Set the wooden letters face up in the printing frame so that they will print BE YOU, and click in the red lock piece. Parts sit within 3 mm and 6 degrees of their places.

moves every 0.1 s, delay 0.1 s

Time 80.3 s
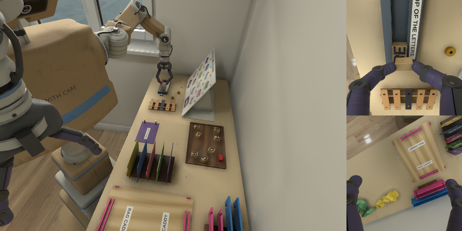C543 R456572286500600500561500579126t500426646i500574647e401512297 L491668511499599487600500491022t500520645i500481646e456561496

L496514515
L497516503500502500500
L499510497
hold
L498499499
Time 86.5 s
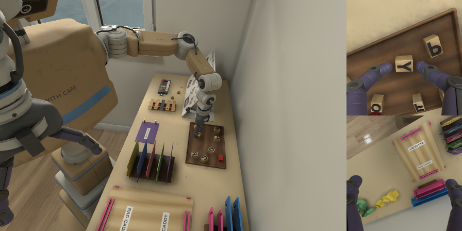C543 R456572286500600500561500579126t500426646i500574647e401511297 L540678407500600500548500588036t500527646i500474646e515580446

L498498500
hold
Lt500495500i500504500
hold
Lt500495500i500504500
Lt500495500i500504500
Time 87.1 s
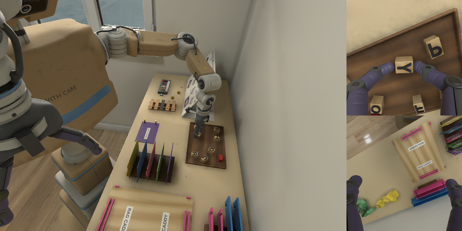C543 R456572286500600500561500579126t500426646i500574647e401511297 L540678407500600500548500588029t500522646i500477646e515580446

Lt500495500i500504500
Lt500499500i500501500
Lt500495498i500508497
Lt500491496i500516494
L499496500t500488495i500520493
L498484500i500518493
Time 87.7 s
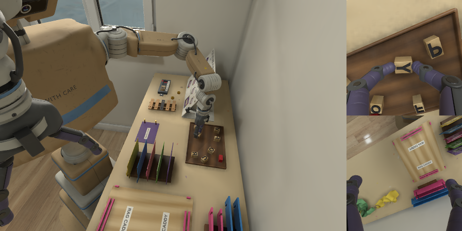C543 R456572286500600500561500579126t500426646i500574647e401511297 L540678407500600500548500588023t500519646i500479646e515580446

L494471502501501500500t500488495i500519493
L479471511501504500500
L462480522500508500500
L449490533500512500500
L444496540500514500500
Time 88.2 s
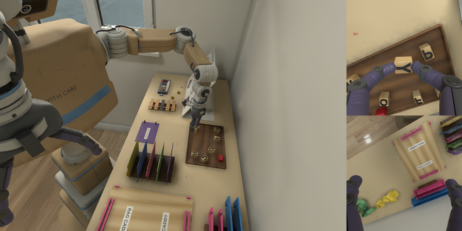C543 R456572286499600500561500579126t500426646i500574647e401511297 L532668411500600500553499585022t500519645i500480646e512575454

L448498547500517501500
L456499552500518501500
L468499559500520501500
Re503501502 L479499564500521501500e447492547
L492498567500521500500e445493540
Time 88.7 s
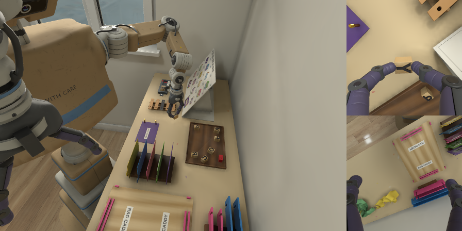C543 R456572286499600500561500579126t500426646i500574647e401511297 L508668435501600500576500566022t500519645i500480646e494572479

L500499568500522500500e450494530
L507499569501522500500e460492520
L510498567501522500500e470494513
L508498567501522499500e479492507
L504498567501521499500e484491505
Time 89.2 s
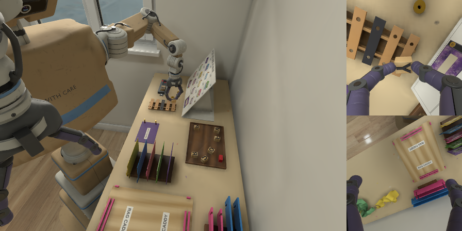C543 R455572286500600500561500579126t500426646i500574647e401512297 L508668470500600499594500533022t500519645i500480646e469569493

L497498566501520499500e486491504
L490498562500518499500e488492503
L482499558501516500500e490492502
L477499551501513500500e490494502
L475498544501511499500e489495502
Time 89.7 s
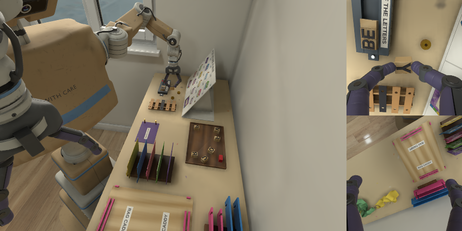C543 R455572286500600500561500579126t500426646i500574647e401512297 L504668503500600499600500500022t500519645i500480646e461564495

L475498537500509499500e490497502
L477503530500507500500e492503502
L481508522501505500500e498506501
L488513511e500509501
L494514501
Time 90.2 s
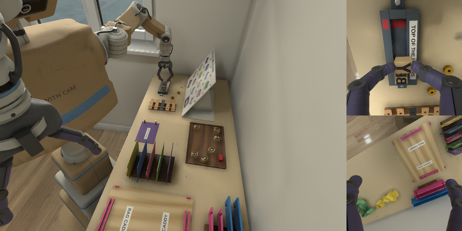C543 R455572286500600500561500579126t500426646i500574647e401512297 L492670521500600500599500486022t500519645i500480646e457564496

L498509497
hold
hold
hold
hold
L500500499
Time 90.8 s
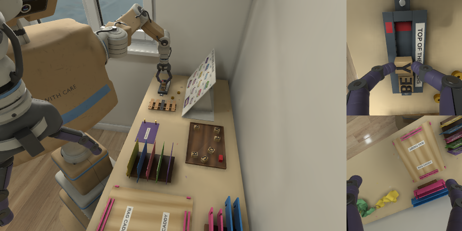C543 R455572286500600500561500579126t500426646i500574647e401512296 L491674521500600500599500485022t500519645i500480646e457566496

hold
L500502499
L499504499
L499505498
L499504498
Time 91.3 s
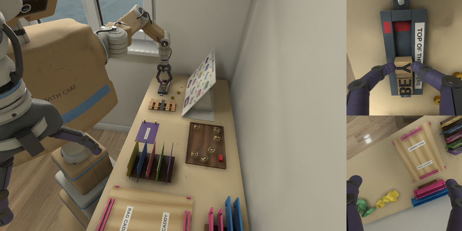C543 R456572286500600500561500579126t500426646i500574647e401512296 L491676521500600500599500485022t500519645i500480646e458567496

L498503498
L498501498
L498500498
hold
hold
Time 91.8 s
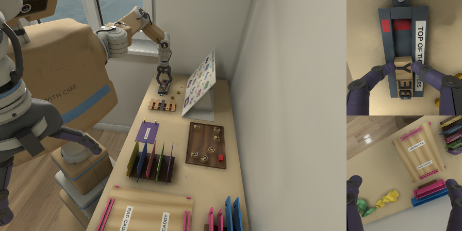C543 R455572286500600500561500579126t500426646i500574647e401511296 L491677520500600500599500485022t500519645i500480646e458568496

Lt500490497i500516495
Lt500496499i500507498
Lt500501500i500499500
Lt500503500i500497500
Lt500504500i500496500
hold
Lt500503500
Lt500503500
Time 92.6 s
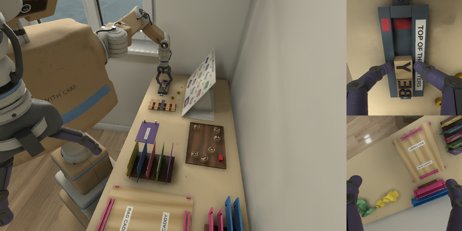C543 R456572286500600500561500579126t500426646i500574647e401512296 L491678520500600500599500485031t500524646i500475646e458569496

L499497500i500499500
L499487499t500502500
L500474497
L505472483
L511480464500502500500i500499500
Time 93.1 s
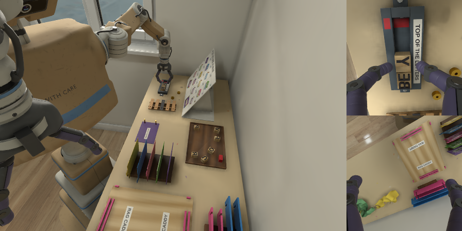C543 R456572286500600500561500579126t500426646i500574647e401512296 L491671519500600501599500485036t500527646i500474646e456565496

L516489448500503500500
L518495441499504500500e510501498
L517498436499505500500e514507498
L514499436499506500500e518508497
L510499436500506500500e524507495
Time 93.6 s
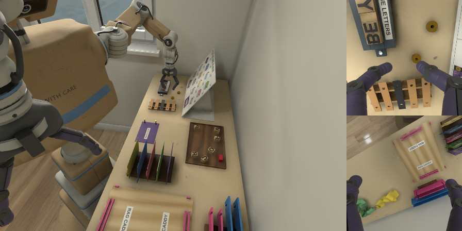C543 R456572286499600500561500579126t500426646i500574647e401512297 L501668491500600501598500479036t500527646i500474646e459562495

L508498434500506500500e530509492
L506498434499506500500e534511489
L504499435499506500500e538512485
L503499435499506500500
L503498435500507500500
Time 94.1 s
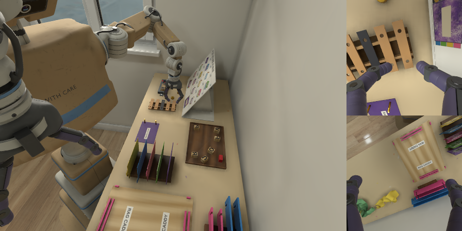C543 R456572286500600500561500579126t500426646i500574647e401512297 L507668458501600501595500468036t500527646i500474646e474567491

L505498435500507500500
L507499435500507501500
L512499437499506501500
L518498437499506500500
L525498439500506500500
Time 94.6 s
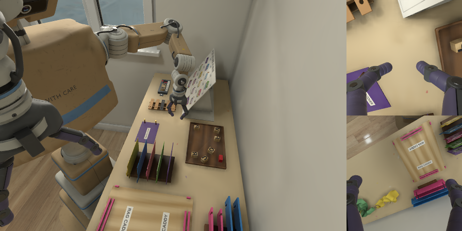C543 R456572286500600500561500579126t500426646i500574647e401512297 L513668425500600500590500457036t500527646i500474646e500574473

L530498442500507500500e531505444
L534498448500506499500e524501446
L537498455499505499500e517500452
L537498461499504499500e513496454
L537498465499504499500e510494455
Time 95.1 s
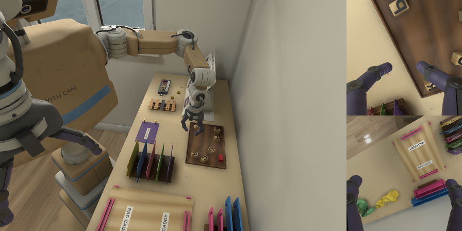C543 R456572286500600500561500579126t500426646i500574647e401511297 L531668399499600500585501448036t500527646i500474646e515577447

L535498470500504499500e507498455
L533498474500503499500
L530499478500502499500
L525500482
L517504487500501499500
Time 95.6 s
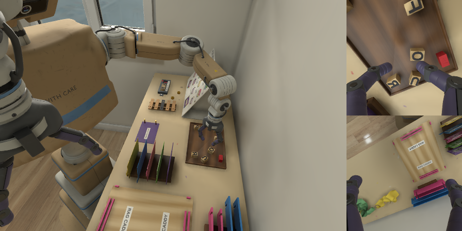C543 R456572286500600500561500579126t500426646i500574647e401511297 L550668385499600500583501444036t500527646i500474646e519576425

L509508492
L503507497
hold
L499499501
hold
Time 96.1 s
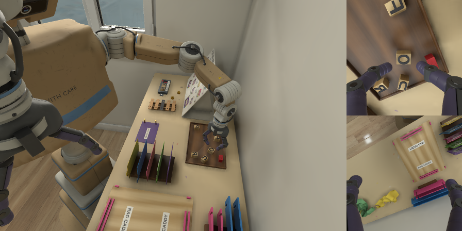C543 R456572286500600500561500579126t500426646i500574647e401511297 L554671382500600500582500443036t500527646i500474646e519578416

hold
L498506501500502499500
L497514501
L497517501
L498514500500501500500
L498507500
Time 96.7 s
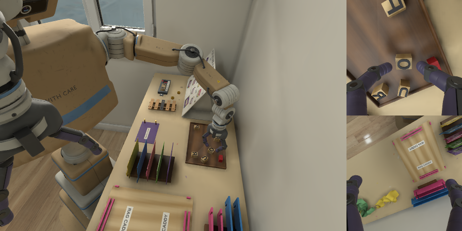C543 R456572286500600500561500579126t500426646i500574647e401511297 L554675382500600500581500442036t500527646i500474646e518581415

hold
hold
L498498501t500496500i500504500
hold
Lt500496500
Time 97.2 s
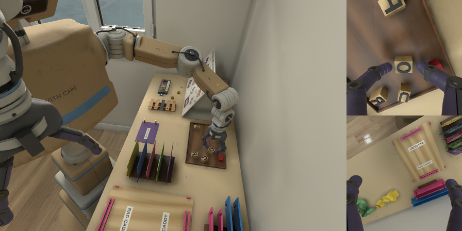C543 R456572286500600500561500579126t500426646i500574647e401511297 L554678382500600500581500441035t500526646i500474646e518583414

Lt500496500i500504500
Lt500496500i500504500
Lt500496500
Lt500498499i500503499
Lt500494498i500510497
Lt500489496i500518494
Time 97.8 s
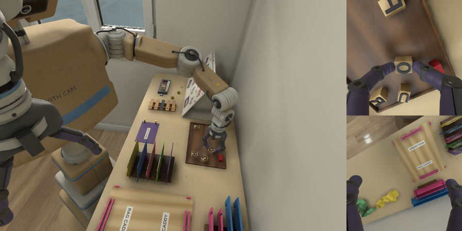C543 R456572286500600500561500579126t500426646i500574647e401511297 L554678382500600500581500441025t500520646i500479646e518583414

Lt500488495i500518493
L498496500t500487495i500519493
L497483501
L494470503
L480471514500498500500
L464480527500497500500
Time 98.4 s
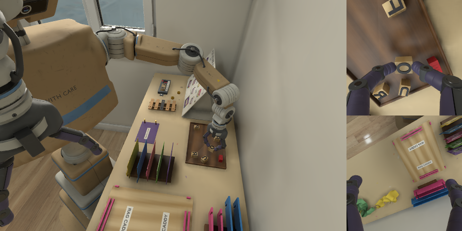C543 R456572286499600500561500579126t500426646i500574647e401511297 L553673383500600500581500441022t500519645i500480646e519579417

L452489539500496500500
L448495545500496501500
L448498548500495501500
L450499552500494501500e483497556
L456499555500494501500e479494552
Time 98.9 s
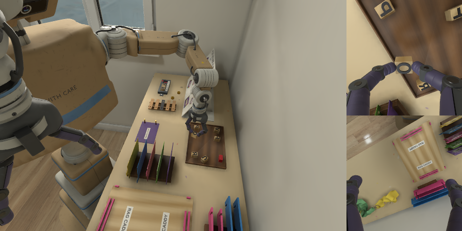C543 R456572287499600500561500579126t500426646i500574647e401511297 L531667401501600500584499447022t500519645i500480646e515577447

L462500558501494502500e473495553
L469499561501493502500
L475499565500493501500
L482499566500493500500
L486499567500493501500
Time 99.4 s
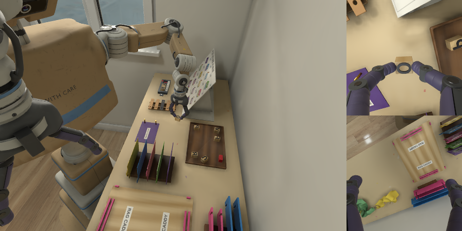C543 R456572286499600500561500579126t500426646i500574647e401511297 L512668431501600500590499457022t500519645i500480646e498573475

L490498569501493501500e448490538
L494498568501493500500
L495499569500493500500
L494499569500493500500
L493498569501493500500e467493511
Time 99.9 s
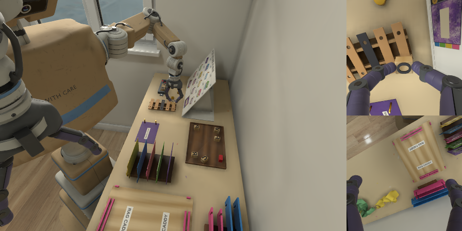C543 R455572286499600500561500579126t500426646i500574647e401512297 L507668465500600500595500468022t500519645i500480646e471568492

L492498567501494499500
L490499565501495500500
L488498561501495500500
L486498557501495499500
L484498554501496499500e492502502
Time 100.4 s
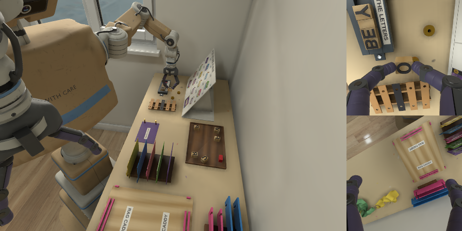C543 R455572286500600500561500579126t500426646i500574647e401512297 L501668499499600500598501479022t500519645i500480646e459564495

L485498548500497500500
L486499542500497500500
L489504535
L490508527
L494512513
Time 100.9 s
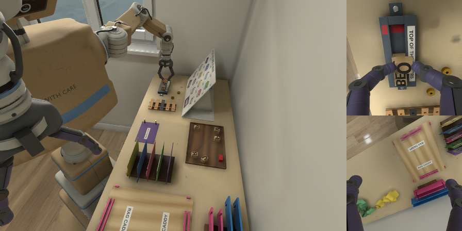C543 R455572286500600500561500579126t500426646i500574647e401511296 L493668523500600499599500484022t500519645i500480646e458565496

L496513502
L498509497501499500500
hold
hold
hold
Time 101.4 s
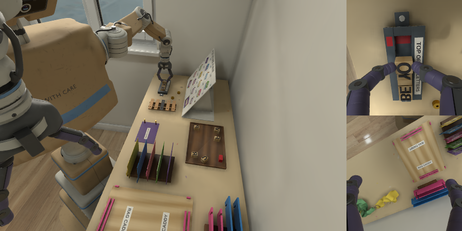C543 R456572286500600500561500579126t500426646i500574647e401511296 L492674526500600500599500485022t500519645i500480646e460569495

L498499499
L498500499501500499500
L498502499
L498503499
L499504499
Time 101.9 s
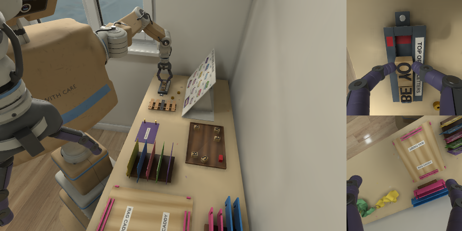C543 R455572286500600500561500579126t500426646i500574647e401511296 L492675526500600501599500485022t500519645i500480646e459569496

L499504499
L499504499
L498502498
L498500497
L498499498
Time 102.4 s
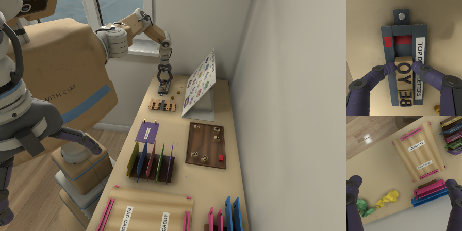C543 R456572286500600500561500579126t500426646i500574647e401511296 L492677526500600501599500485022t500519645i500480646e459571496

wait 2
Lt500489496i500516494
Lt500496499i500507498
Lt500501500i500499500
Lt500503500i500497500
Lt500504500i500496500
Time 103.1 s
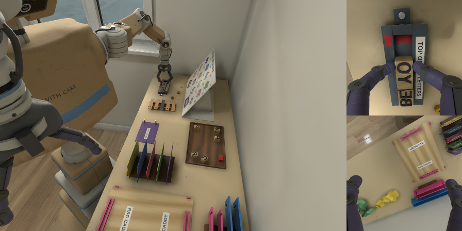C543 R455572286500600500561500579126t500426646i500574647e401511296 L492677525500600501599500485025t500521646i500479646e459571496

Li500496500
Lt500503500
Lt500502500
L498497499t500502500i500499500
L498486498
L499473496500499500500i500499500
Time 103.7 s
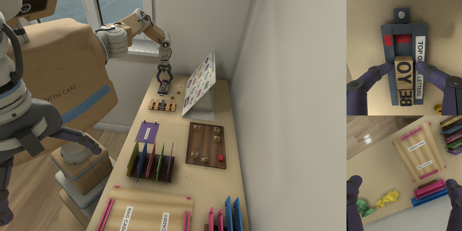C543 R456572286500600500561500579126t500426646i500574647e401511296 L492677525500600501599500485034t500526646i500475646e459571496

L500472480500498500500
L501480459500496500500e482488502
L502490443500494500500
L504496435499492500500
L505499432499491500500
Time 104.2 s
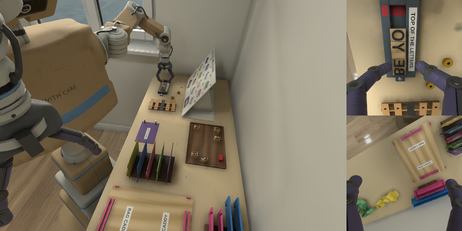C543 R455572286499600500561500579126t500426646i500574647e401512297 L493668514500600502599500489036t500526646i500474646e451564496

L506499430499491500500
L507498431499491500500e522511497
L507499433499490501500e531512495
L509499433499489501500e541513491
L511499434499488500500e549512484
